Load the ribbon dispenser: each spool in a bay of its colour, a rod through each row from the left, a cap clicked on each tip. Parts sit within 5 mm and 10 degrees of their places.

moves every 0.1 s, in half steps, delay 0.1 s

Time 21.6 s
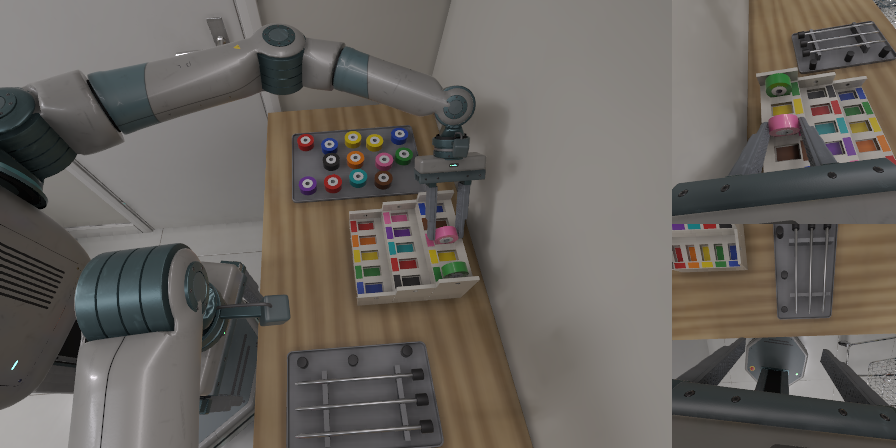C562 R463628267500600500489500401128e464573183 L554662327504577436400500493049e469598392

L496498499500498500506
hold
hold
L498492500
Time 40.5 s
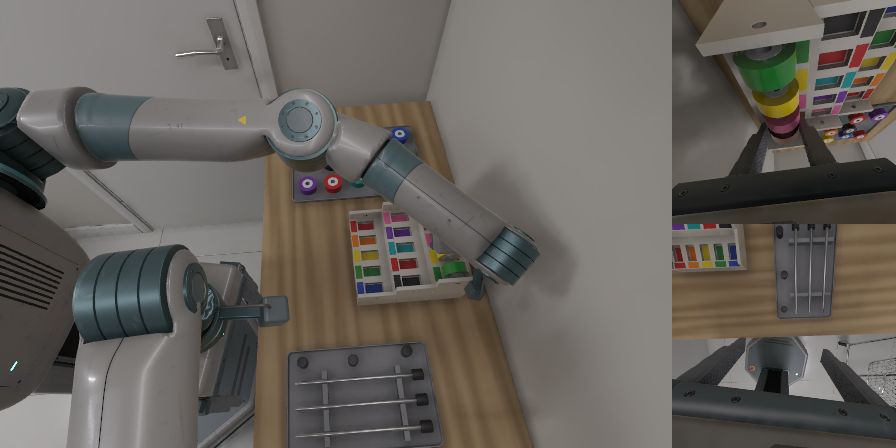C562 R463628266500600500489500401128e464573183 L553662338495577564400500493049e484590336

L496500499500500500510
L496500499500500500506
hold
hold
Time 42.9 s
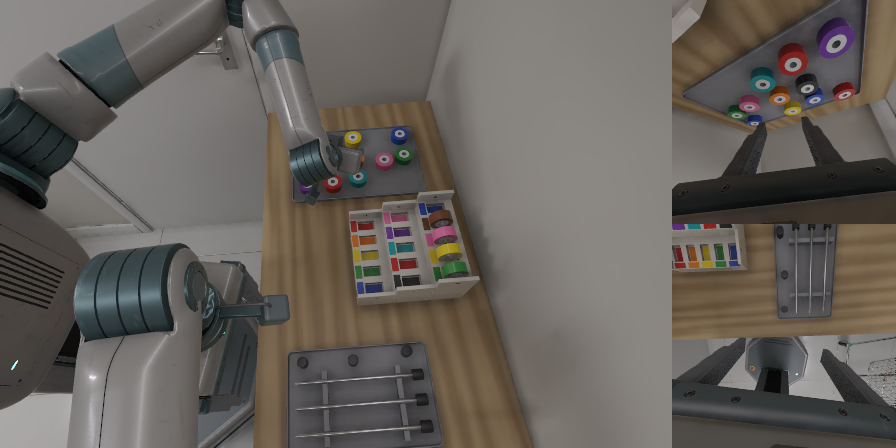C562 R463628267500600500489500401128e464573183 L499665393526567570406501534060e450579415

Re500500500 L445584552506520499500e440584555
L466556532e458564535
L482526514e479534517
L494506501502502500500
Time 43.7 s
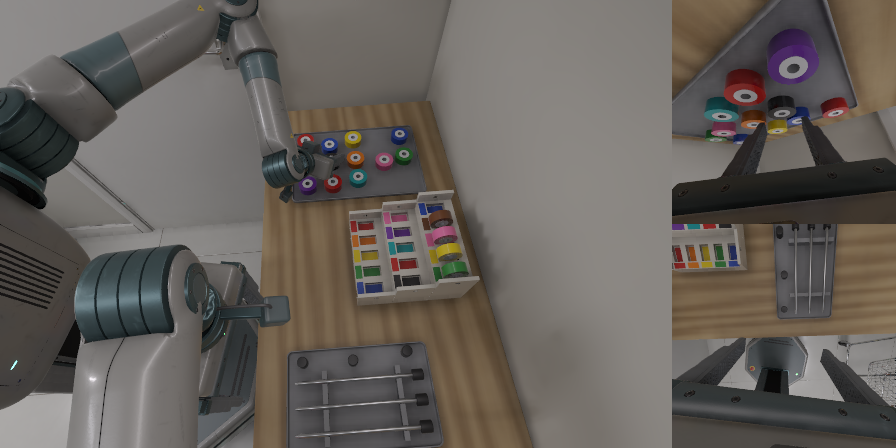C562 R463628266500600500489500401128e464573183 L491678402533564569410500543060e442590423

L498520500500502500500
L498532498
L500534498
L498534498
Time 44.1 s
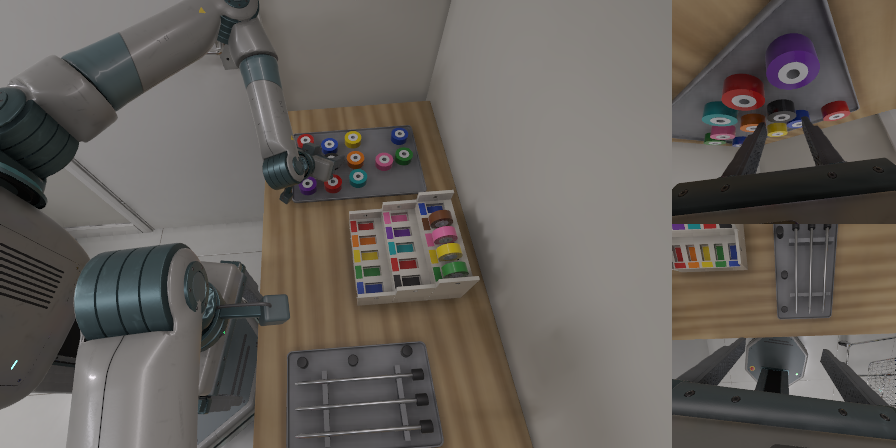C562 R463628267500600500489500401128e464573183 L491682402534564569410500544060e443593422

L498530498
L498522498e505518495
Le502514498
hold
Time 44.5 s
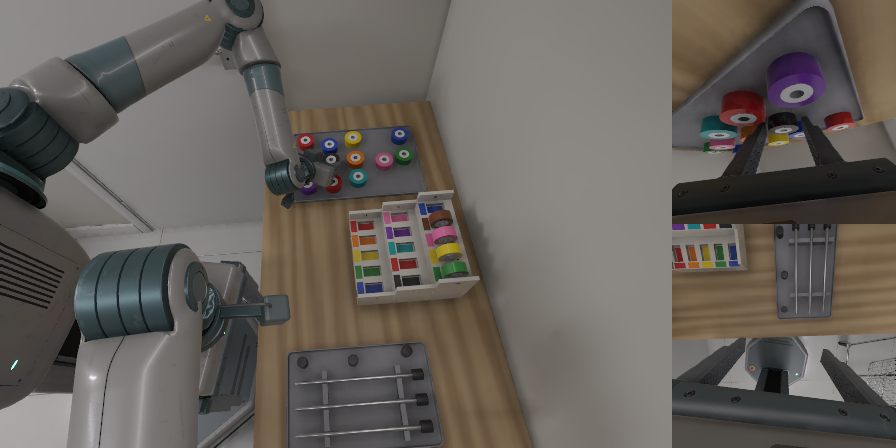C562 R463628267500600500489500401128e464573183 L491687402534564569410500544060e444595421

hold
hold
L498500498500500500486
hold
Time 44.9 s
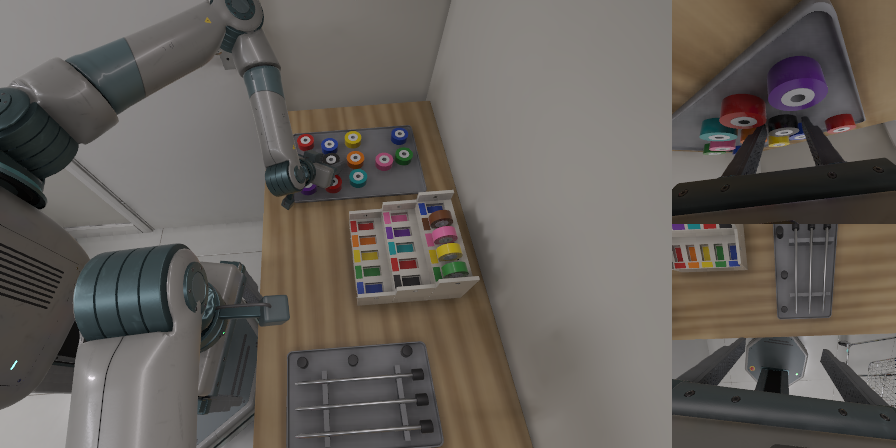C562 R463628267500600500489500401128e464573183 L491687402534564569410500544060e443596421

hold
hold
L498498498498500500500
L502476489492498502496
L508446478484496503500
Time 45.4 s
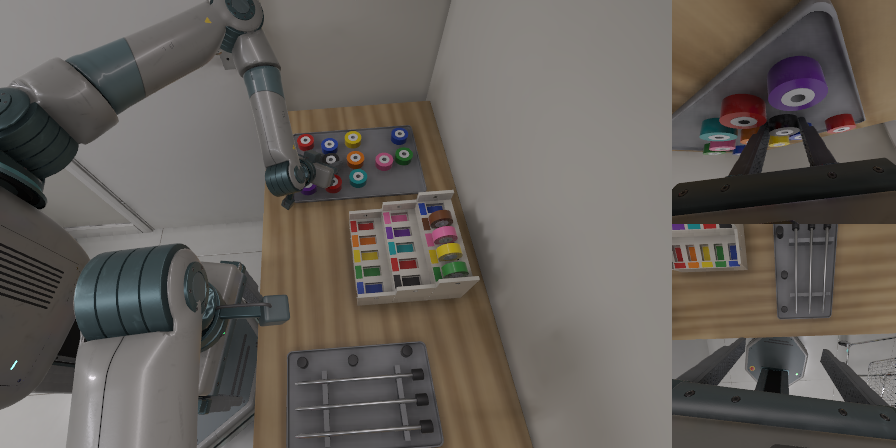C562 R463628267500600500489500401128e464573183 L491687402534564569410500544048e443595422

L517424462473492506500
L523418444462490506500
L530424428455488507500
L539430412451486508500
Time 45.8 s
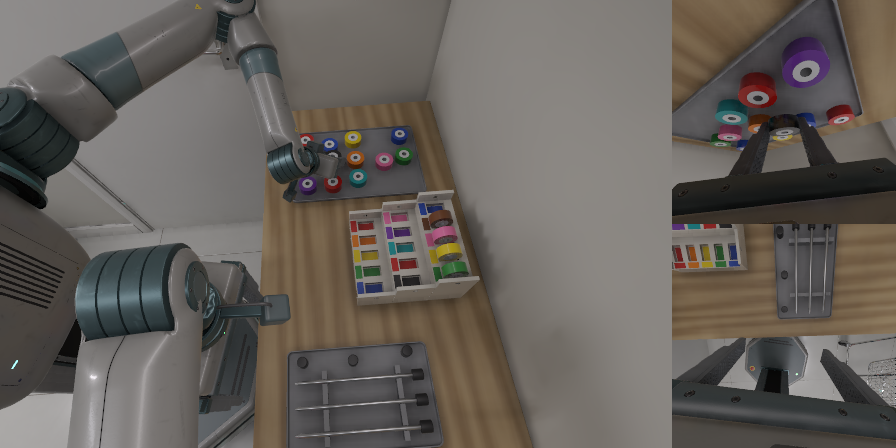C562 R463628267500600500489500401128e464573183 L494676396529575560408504540048e439588425

L546436398449486509500
L552440385449486509500e533462473
L556444374449488509500
L560448365449488509500
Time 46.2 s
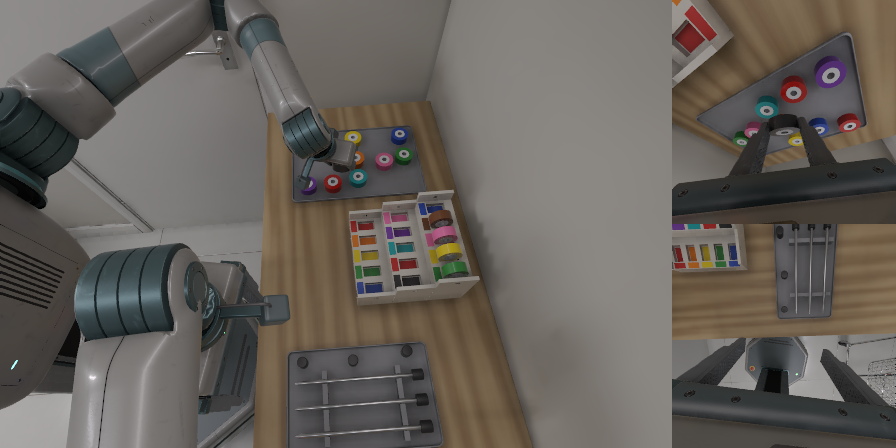C562 R463628267500600500489500401128e464573183 L501667380521590539405509531048e443582422

L563454360449488509500
L564460356449488509500
L566466356449488509500e558498445
L566470354449486509500e558504443
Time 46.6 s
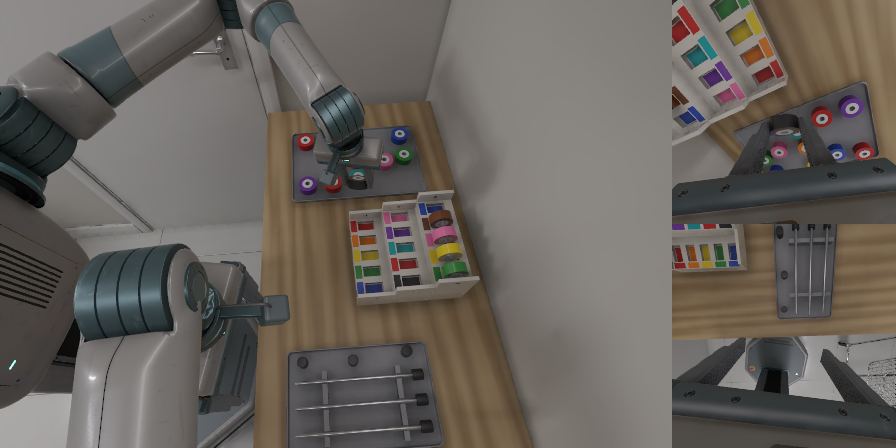C562 R463628267500600500489500401128e464573183 L511660359514598514403510522048e451580414

L566476356449486509500e552508446
L565482358448486507500
L560490365448486507500
L557498372448486507500
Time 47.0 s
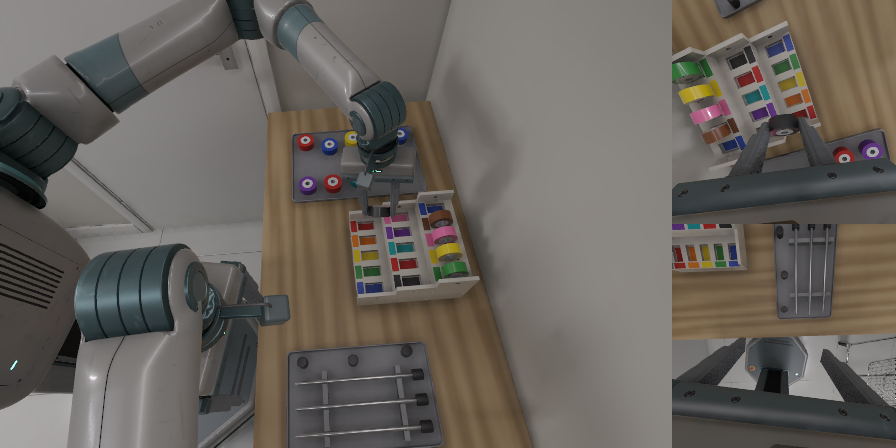C562 R463628267500600500489500401128e464573183 L522656336508599487401510511048e459582406

L551504383450486506500
L548512394451488508500
L540520408451488508500e519560474
L535528423449486509500
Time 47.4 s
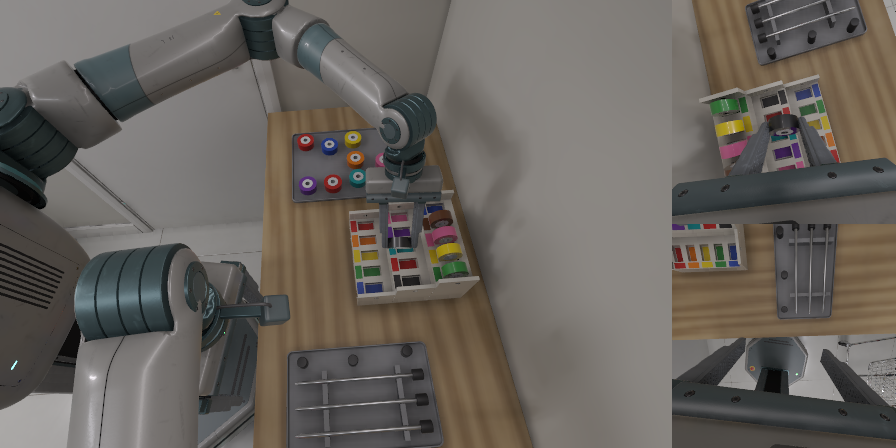C562 R463628267500600500489500401128e464573183 L530657317505592461400506502048e464590400

L527538441452486506500
L518544459458488505500
L509536476472492504500
L504522489
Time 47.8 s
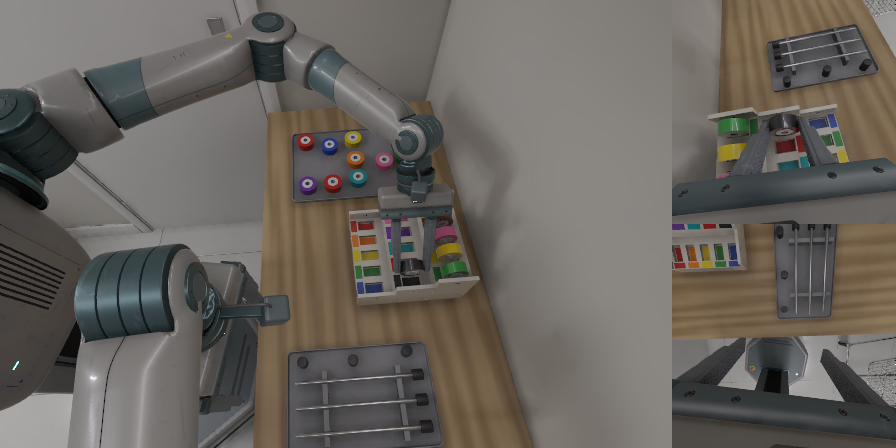C562 R463628267500600500489500401128e464573183 L535663308505580440400501494048e463601400

L501506494494498501500
hold
hold
L496498499
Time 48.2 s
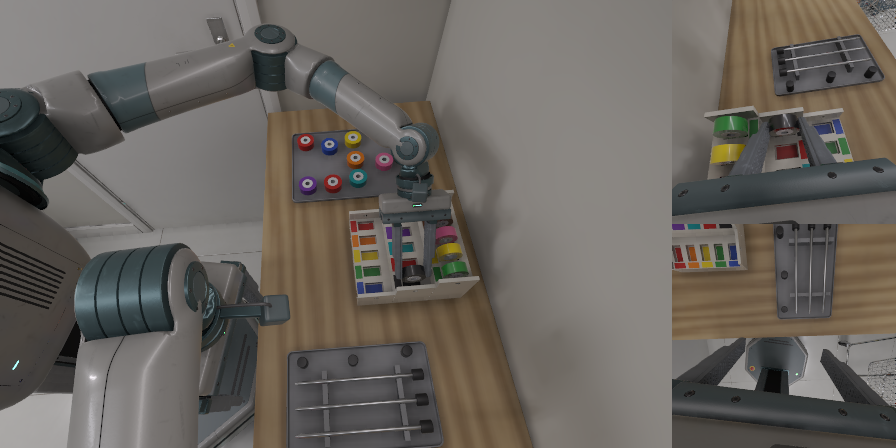C562 R463628267500600500489500401128e464573183 L535665307505577436400500493048e463603400

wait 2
L499500496
L501504494
L500508492
L501510494
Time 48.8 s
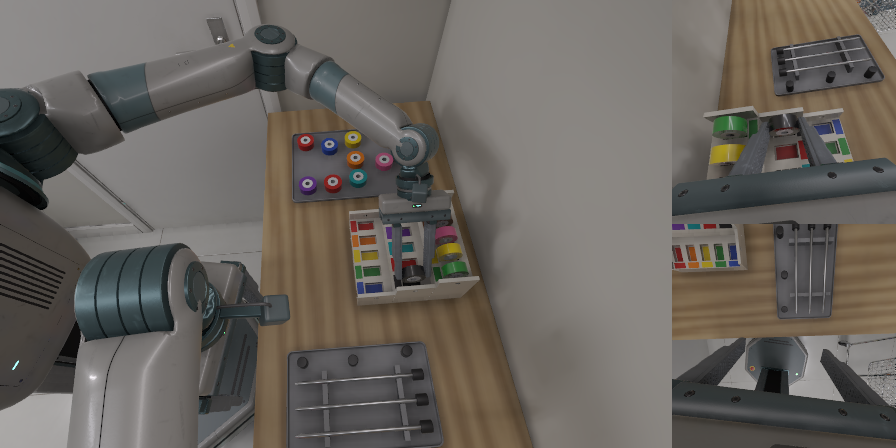C562 R463628267500600500489500401128e464573183 L535666306505577436400500493048e463603399

L499512496
L498512498
L498514498
L498512498
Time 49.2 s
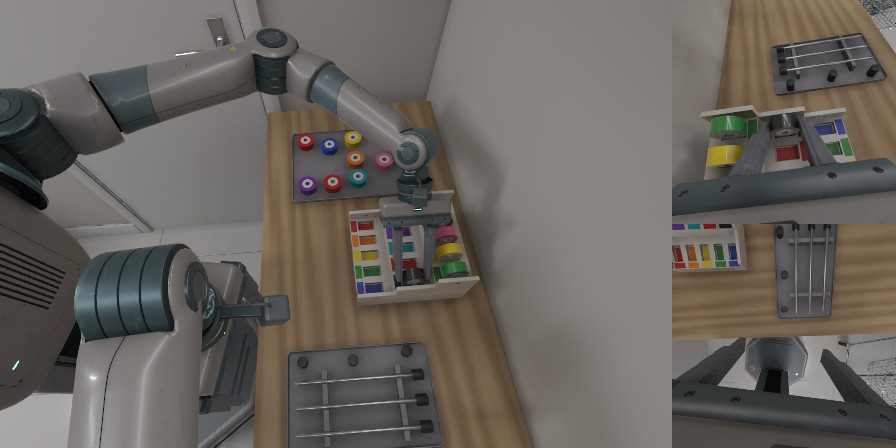C562 R463628267500600500489500401128e464573183 L535668306505577436400500493048e463605399

L498510498
hold
hold
L498500498500500498510
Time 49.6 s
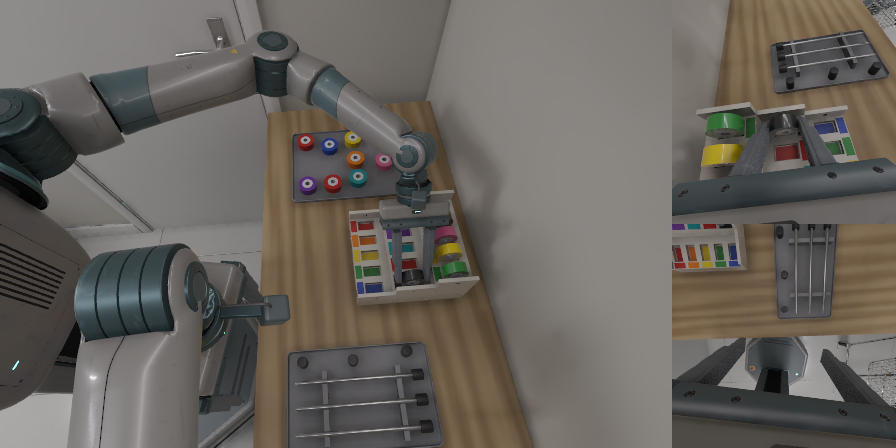C562 R463628267500600500489500401128e464573183 L535670306505577436400500493048e463605399

L498500498500500500507
hold
hold
L498494498
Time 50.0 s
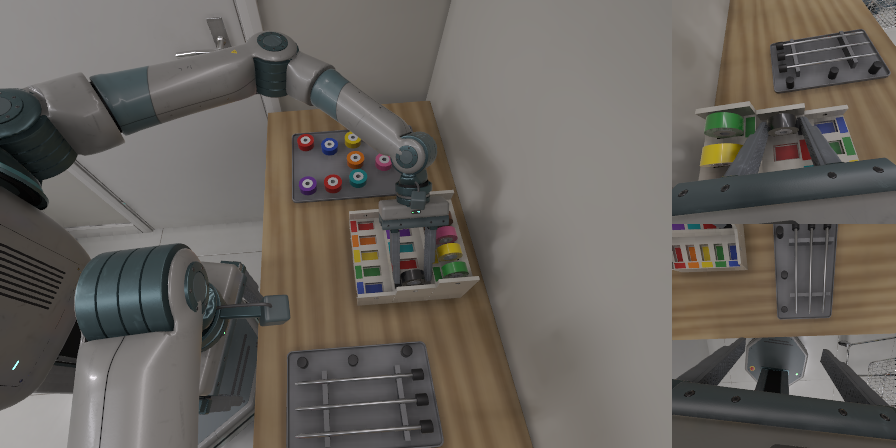C562 R463628267500600500489500401128e464573183 L535670306505577436400500493055e463606399

L498474509500494498500
L498448521500484498500e483470528
L499434535499472496500e469458547
L499436545499460496500e457452560
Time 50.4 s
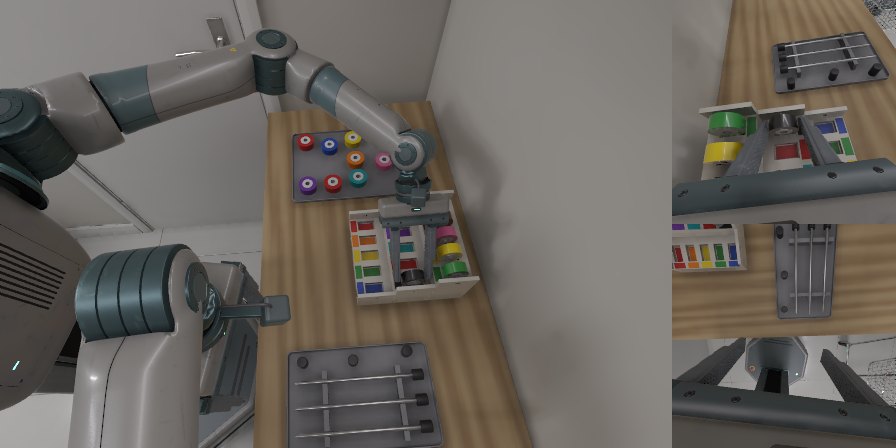C562 R463628267500600500489500401128e464573183 L536666308508577436401501488055e461602403

L497448554499454496500
L498454560497450496500
L500460567497448495500
L501464573499448494500
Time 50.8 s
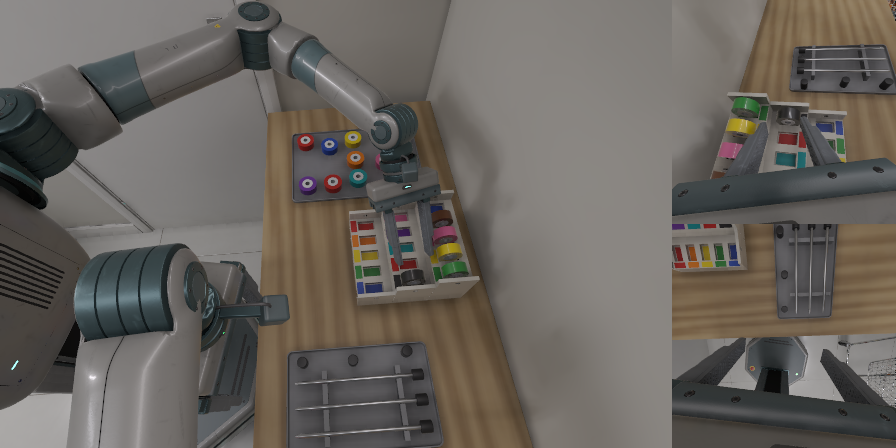C562 R463628267500600500489500401128e464573183 L536658317525576440407503464055e453595413

L501468582499448494500
L502468587499448496505
L503474593499448496500e446482544
L504476597499448496500e449482539
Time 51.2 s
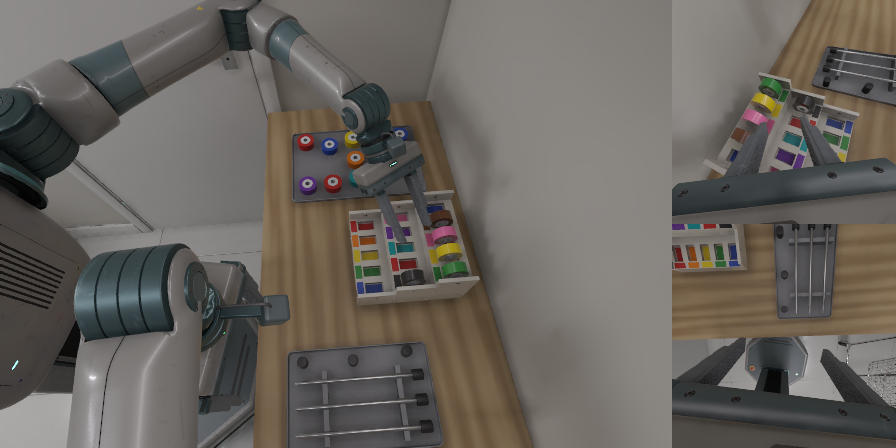C562 R463628267500600500489500401128e464573183 L537653330544574449421505439060e443592422

L503480602499448494500
L503486605499448494500
L502488608497448495500
L505490611497448496500
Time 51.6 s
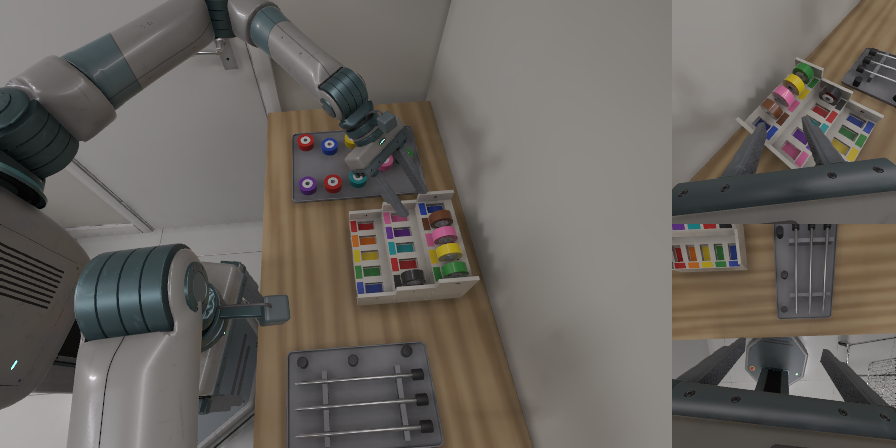C562 R463628267500600500489500401128e464573183 L538650346558573464442506419060e434591428

L503494614499448496500
L503498614499448496500
L503502614501446494500
L504504616499446494500e474504514
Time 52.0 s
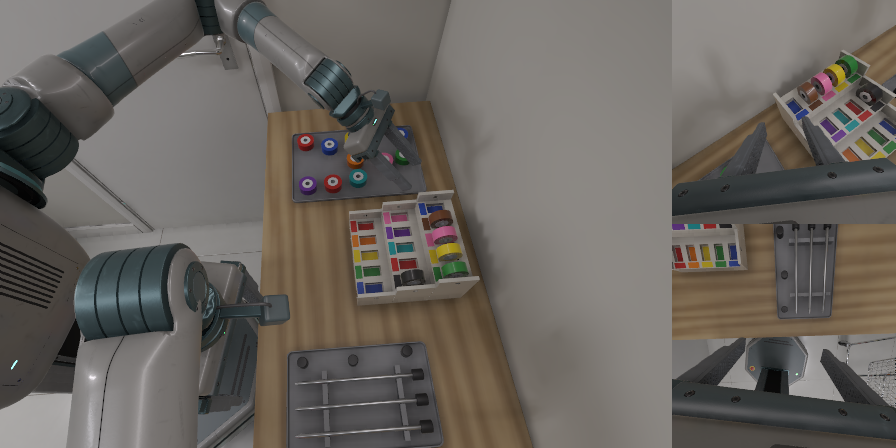C562 R463628267500600500489500401128e464573183 L539650365568571481467506406060e427592432

L503510614499446494500
L505510613499448494500
L504514609499448496500
L504516607501448496500
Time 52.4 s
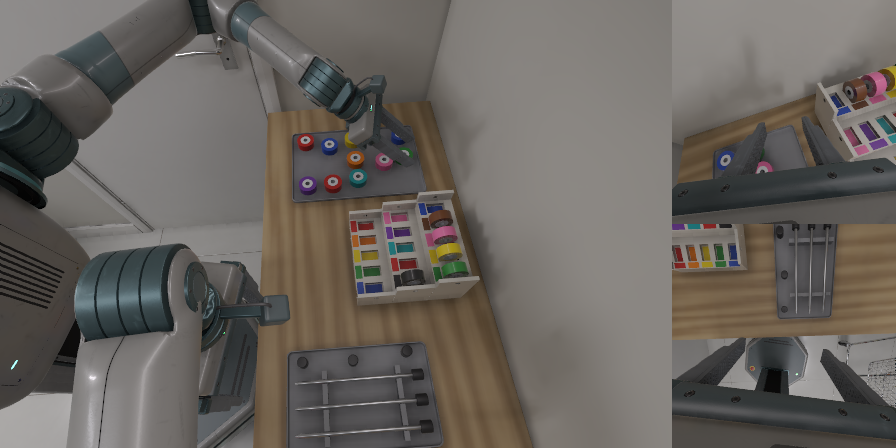C562 R463628267500600500489500401128e464573183 L540652383572569501496506400060e424593434

L503522605501448496500
L503524602501446494500
L501528596499446494500
L502530589499446494500e526512486
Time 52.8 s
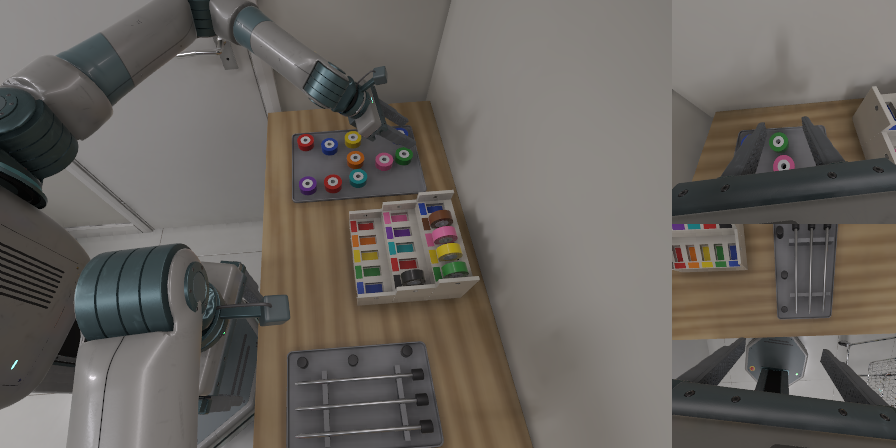C562 R463628267500600500489500401128e464573183 L541656400571567521524505403060e424595433

L501534584499448496500
L502538577501448496500
L500540571501448496500
L500546561501448496500
